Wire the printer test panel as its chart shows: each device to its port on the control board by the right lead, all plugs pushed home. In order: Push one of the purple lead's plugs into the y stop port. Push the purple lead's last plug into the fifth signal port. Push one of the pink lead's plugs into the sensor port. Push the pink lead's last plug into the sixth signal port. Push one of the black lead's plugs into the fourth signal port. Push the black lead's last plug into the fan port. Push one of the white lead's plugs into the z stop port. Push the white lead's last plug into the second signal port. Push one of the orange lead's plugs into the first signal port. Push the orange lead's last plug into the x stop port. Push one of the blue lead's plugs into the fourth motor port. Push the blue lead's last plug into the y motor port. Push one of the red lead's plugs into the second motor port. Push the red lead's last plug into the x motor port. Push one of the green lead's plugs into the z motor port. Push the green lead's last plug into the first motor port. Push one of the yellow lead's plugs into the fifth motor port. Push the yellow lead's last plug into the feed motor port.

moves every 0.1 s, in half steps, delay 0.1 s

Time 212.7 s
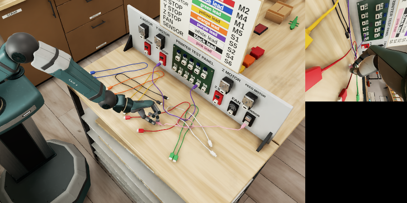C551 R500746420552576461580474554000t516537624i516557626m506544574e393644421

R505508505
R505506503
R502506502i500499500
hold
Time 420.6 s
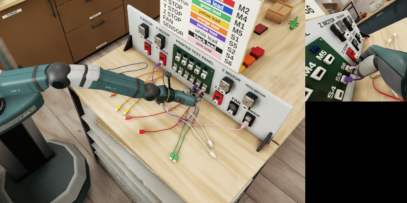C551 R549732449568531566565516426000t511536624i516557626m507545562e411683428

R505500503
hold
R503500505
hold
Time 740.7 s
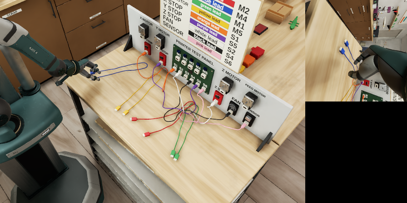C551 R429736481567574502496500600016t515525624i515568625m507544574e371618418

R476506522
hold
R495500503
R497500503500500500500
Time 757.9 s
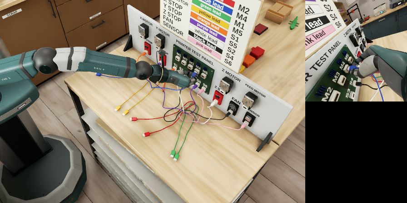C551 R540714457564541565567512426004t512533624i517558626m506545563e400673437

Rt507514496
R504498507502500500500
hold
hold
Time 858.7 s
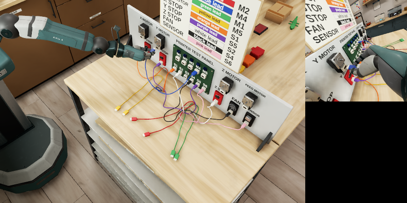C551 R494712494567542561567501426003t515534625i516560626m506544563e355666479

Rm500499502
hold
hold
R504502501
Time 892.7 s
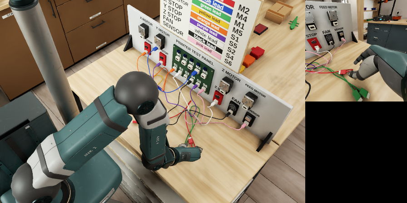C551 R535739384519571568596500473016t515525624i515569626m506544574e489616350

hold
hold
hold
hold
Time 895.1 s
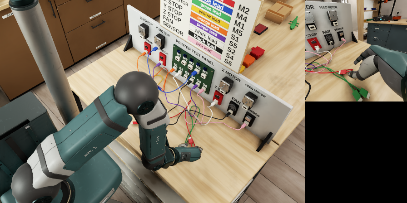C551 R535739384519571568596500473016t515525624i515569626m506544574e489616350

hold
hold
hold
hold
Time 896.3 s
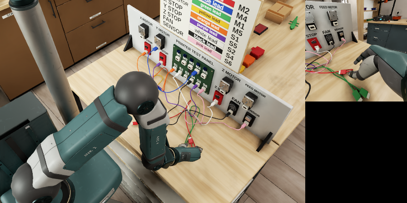C551 R535739384519571568596500473016t515525624i515569626m506544574e489616350

hold
hold
hold
hold
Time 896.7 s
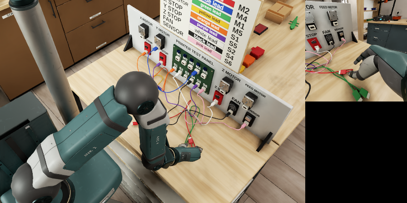C551 R535739384519571568596500473016t515525624i515569626m506544574e489616350

hold
hold
hold
hold
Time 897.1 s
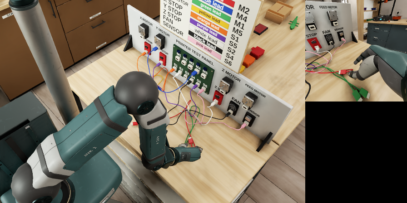C551 R535739384519571568596500473016t515525624i515569626m506544574e489616350

hold
hold
hold
hold
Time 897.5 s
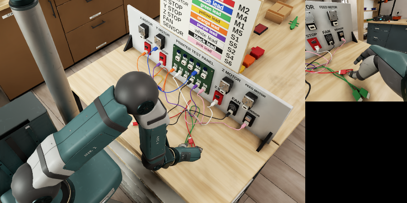C551 R535739384519571568596500473016t515525624i515569626m506544574e489616350

hold
hold
hold
hold
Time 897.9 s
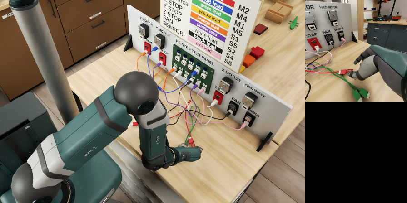C551 R535739384519571568596500473016t515525624i515569626m506544574e489616350

hold
hold
hold
hold
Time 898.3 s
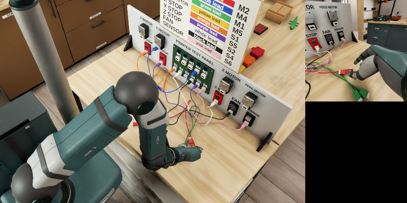C551 R535739384519571568596500473016t515525624i515569626m506544574e489616350

hold
hold
hold
hold
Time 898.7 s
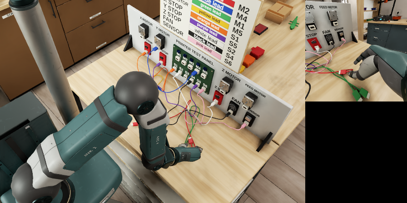C551 R535739384519571568596500473016t515525624i515569626m506544574e489616350

hold
hold
hold
hold
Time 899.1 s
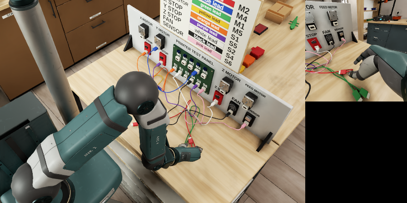C551 R535739384519571568596500473016t515525624i515569626m506544574e489616350

hold
hold
hold
hold
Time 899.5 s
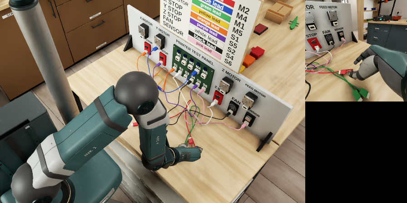C551 R535739384519571568596500473016t515525624i515569626m506544574e489616350

hold
hold
hold
hold
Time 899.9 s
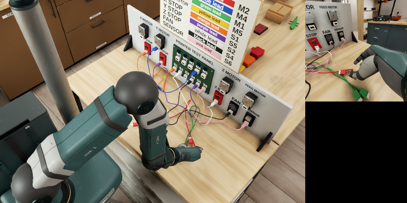C551 R535739384519571568596500473016t515525624i515569626m506544574e489616350

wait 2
R500498500
Re493500497
Re490500494
Re486502493
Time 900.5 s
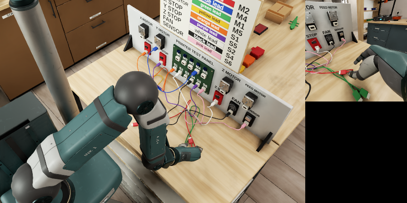C551 R535739384519571568596500473016t515525624i515569626m506544574e489616350

Re484500491
Re479502490
Re477502489
Re473504488
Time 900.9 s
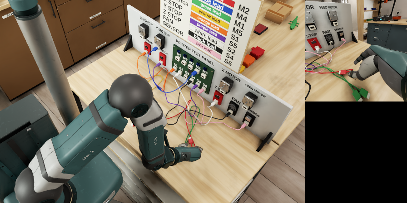C551 R535739384519571568596500473016t515525624i515569626m506544574e485617348

R500498500e470504486
Re468506484
Re468506482
R500498500e466508483
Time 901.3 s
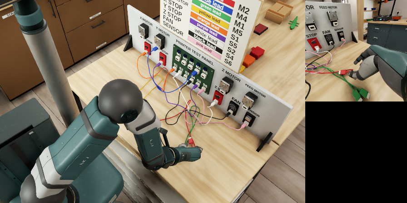C551 R535739384519571568596500473016t515525624i515569626m506544574e479618345

Re466510483
Re466512483
R500500500e466514483
Re468514484
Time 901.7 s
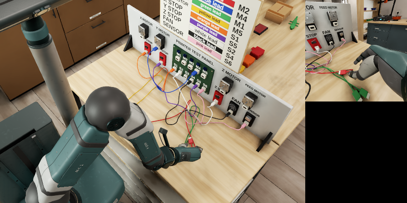C551 R535739384519571568596500473016t515525624i515569626m506544574e472620341

Re470512484
Re475512487
Re477510489
R500502500e484510491
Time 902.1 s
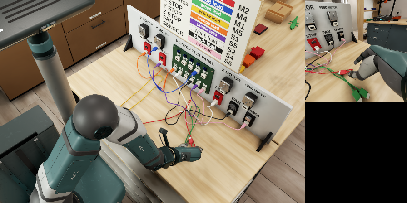C551 R535739384519571568596500473016t515525624i515569626m506544574e466623338

Re490508492
hold
hold
hold
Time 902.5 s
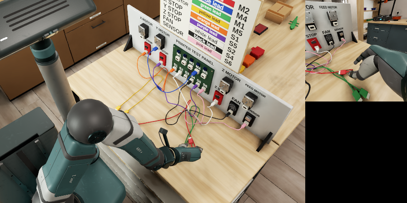C551 R535739384519571568596500473016t515525624i515569626m506544574e463624337

hold
B502500501
B513500508
B528500518
B541501527
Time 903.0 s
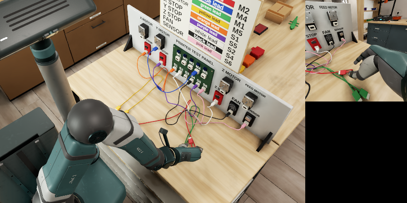C551 R535739384519571568596500473016t515525624i515569626m506544574e465624336

R502502498 B543501529
B535501523
B519500512
B512500499
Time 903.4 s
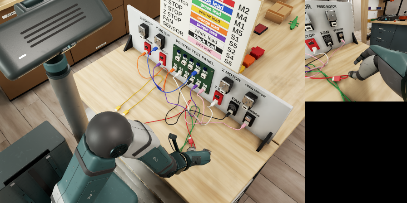C551 R543739381513571569598500481016t515525624i515569626m506544574e475624328

B520500488
B535500481
B543499477
R503500497 B539499478
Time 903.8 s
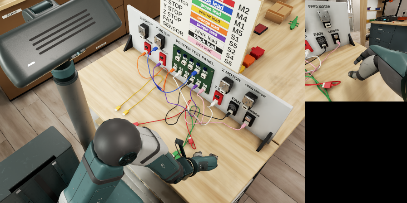C551 R551739373515571569598500479016t515525624i515569626m506544574e482624321

R497498503 B527500486
hold
hold
hold
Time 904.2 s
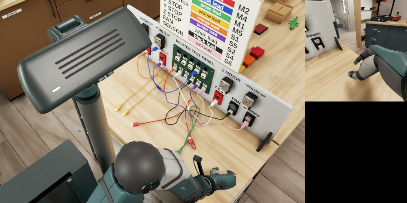C551 R562739359517571568597500475016t515525624i515569626m506544574e491624310

hold
hold
hold
R488492509504498499500t500502500i500497500
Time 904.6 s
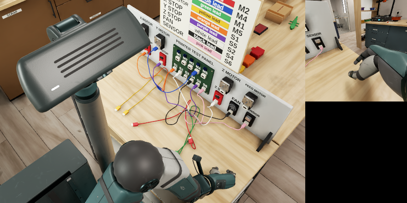C551 R562739359517571568597500475016t515525624i515569626m506544574e491624310

R473482518507498496500t501505499i501494499
R457472536513494495500t500501500i500498500
R442470554519490494500
R433484578527488494500t500499500
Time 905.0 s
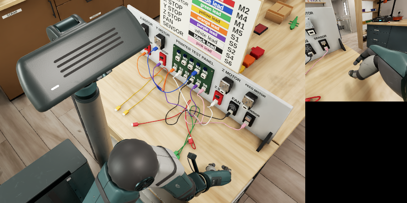C551 R558736362518568571597500476012t515528624i516565625m506544574e488623311

R430508591532484495500
R434534582528484496500
R438548563522486497500
R452544541516490499500
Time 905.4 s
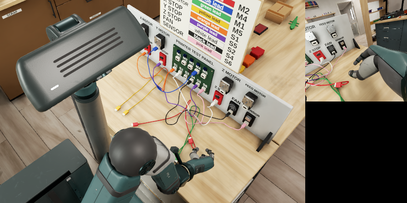C551 R543736379512552585599499486013t515527624i515566626m506544574e489627321

R467532526512494499500
R483516514
hold
R496500501
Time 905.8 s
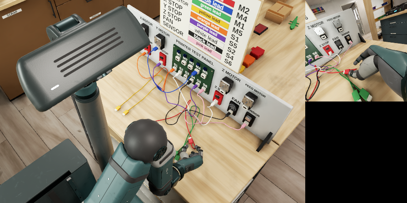C551 R536742385508544589600500491013t515527624i515566626m506544574e494635331

R498500500500500500500
hold
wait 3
R500500502
hold
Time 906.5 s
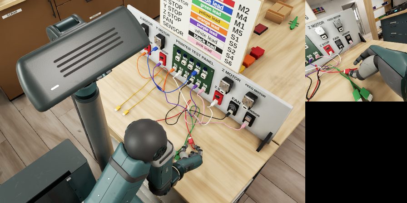C551 R535742385508544590600500492013t515527624i515566626m506544574e494635331

hold
hold
R499502515500496492500
R500508527499492486500
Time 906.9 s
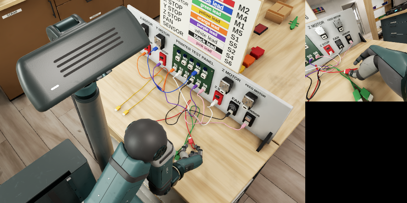C551 R535742386507544590600500492013t515527624i515566626m506544574e494635331

R501514531499490484500
R500516527499492484500
R500518518499494486500
R498520511500496490500
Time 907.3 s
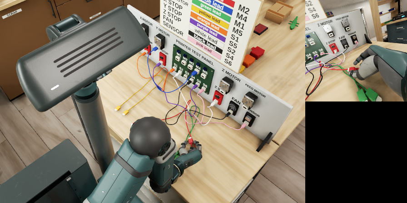C551 R535745392507544590599488498013t515527624i515566626m506544574e496640336

R499512504
hold
R500500500
Rt500504501i500494500
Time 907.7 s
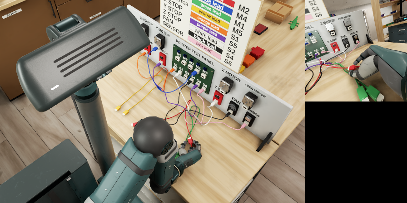C551 R535747393507543590599484499013t515528624i515566626m506544574e498644339

hold
Rt500504500i500493499
Rt500506500i501493500
Rt500506500i501495500
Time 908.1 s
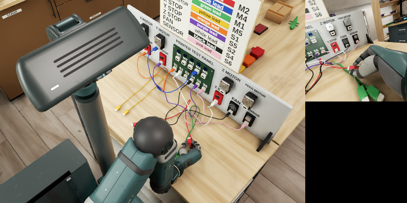C551 R535747393507543590599485499007t516531625i515561626m506544574e498644339

Rt500504499i501496499
Rt500511497i501489497m500500498
Rt501514496i502486496m500500497
hold
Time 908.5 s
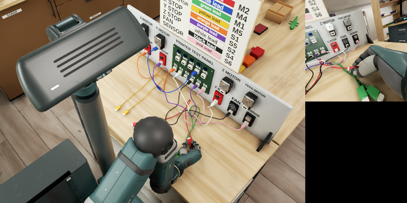C551 R535747393507543590599484499000t516536624i516556626m506544573e498644339

Rt500510497i502489496m500500497
Rm500500497
Rm500500497
Rt500511496m500500497
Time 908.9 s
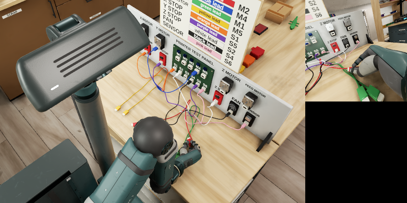C551 R535747393507543590599484499000t516537624i517554625m506544569e498644339

Rt500505498i500495498m500500499
Rt500499500i500500501m500500502
Rt500498500i500502500m500500502
Rt500495500i500503499
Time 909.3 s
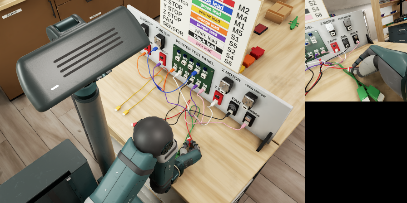C551 R535747393507543590599484499000t516536624i516555626m506544568e498644339

Rt499489500i499511499m500500502
Rt499488500i499513499m500500502
Rt499493500m500500502
Rt499499500i499503500m500500502
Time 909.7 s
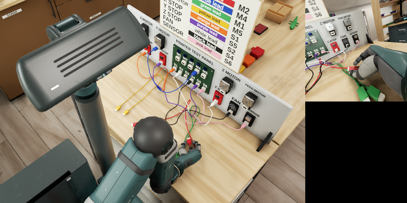C551 R535747393507544590599485499012t516528624i516564625m507544571e498644339

R500498498
R499496496m500500502
Rt500501500
Ri500499500
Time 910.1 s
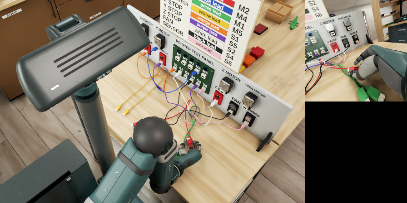C551 R535747392508543590599485499015t515526624i515568625m507544573e498643338

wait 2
Rt500501500i500499500
Rt501505499i501495499m500500499
Rt500501500i500499500m500500501
Rt500504499i500496499m500500499
Rt500499500i500501500m500500501
Rt500504499i500496499m500500499
Rt500505499i501495499m500500497
hold
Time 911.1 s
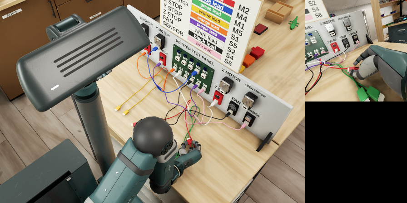C551 R535747392508544590599485499008t515531623i515563624m507544573e498643338

Rt500498501i500502501m499500502
Rt500498501i500502501m499500503
R498500500501498494500t500495501i499505501
R497502503501496485500t500502500i500498500
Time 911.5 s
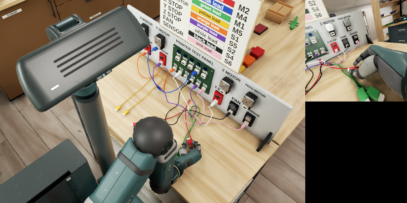C551 R535747392508543590599484499007t515532624i516563625m506544574e498643338

R497506505500496482500t500498501i499501501
R497510503500496482500
R498510500501498487500
R500506500501500494500t499498500
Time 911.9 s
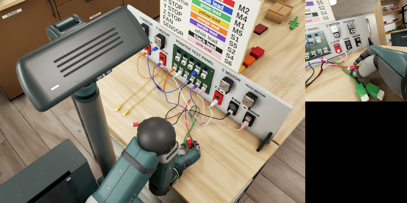C551 R534748393511542590596472502007t517532624i515564626m506544574e500648341

R500504500500500498500t497497500
hold
Rt497502501i501493500
hold
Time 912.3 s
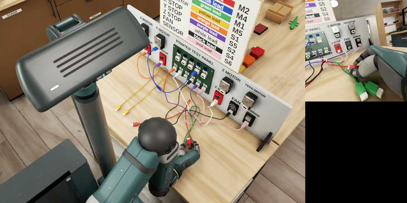C551 R534748393511542590596471502007t518533624i515564626m506544574e501649342

Rt497503500i501493499
Rt498503499i501493498
Rt498508498i502488497m500500498
Rt498509497i502488496m501500497
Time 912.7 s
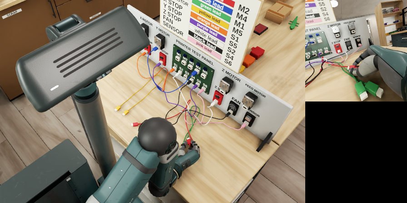C551 R534748393511542590596471502004t518533625i516561626m506544574e501649342

hold
Rm500500497
Rm500500497
hold
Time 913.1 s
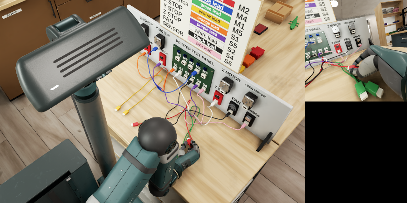C551 R534748393511542590596470502003t518534624i516560626m506544570e501649342

Ri501489497m500500497
R500500500499500506500
R500494500499502516500m500500497
R502490500500504529500
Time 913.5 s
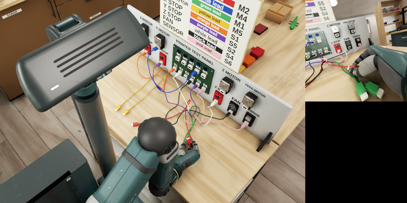C551 R534748393511542590596472502003t518534624i516560626m506544567e500649342

R504490499502508536500m500500497
R504492499503510542500t499505499i500493498
R504494499501512543500t499501500i500498499
R503494497500512539500m500500501
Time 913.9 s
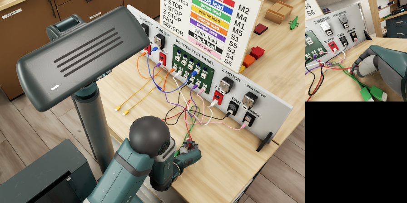C551 R535746393505543590600496497000t516539623i517553624m506544564e496641337

R503494497501512533500m500500503
R504496499501508522500
R502498500500504510500m500500502
R502498500t500501501i500500501m500499508
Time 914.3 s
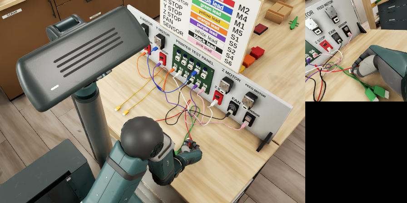C551 R535745393501543590597520489000t516539623i517552624m506544567e492634332

hold
Rt500502501i500499501
Rt500504500i500497500
Ri500498500
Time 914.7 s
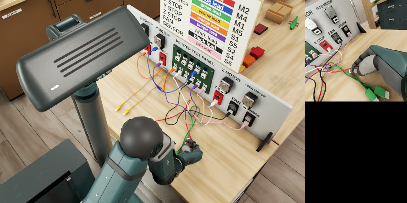C551 R535745393501543590597521489000t515539624i517553625m506543574e492634332

Rt499500500i500501500
Rt500493500i499508500
R499496496494496493500t500488500i499513500
R500494490487492486500t500489500
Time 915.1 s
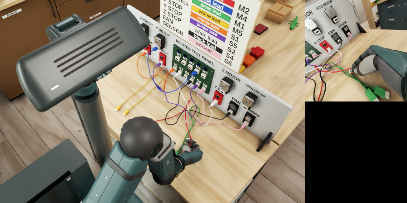C551 R535745393501543590597520489000t515537625i516556626m506543574e492634332

R499490484481488478500
R498486482476484473500
R500486482473482471500
R500488482475484471500
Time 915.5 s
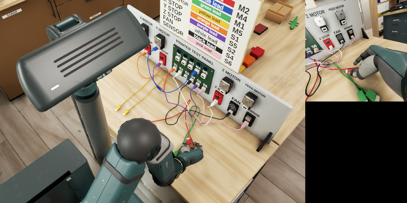C551 R535743389501556583600502497011t515528625i515566626m507543574e490632329

R499490486480486476500
R500492490484490483500
R499496494492494492500
R500498498497498497500
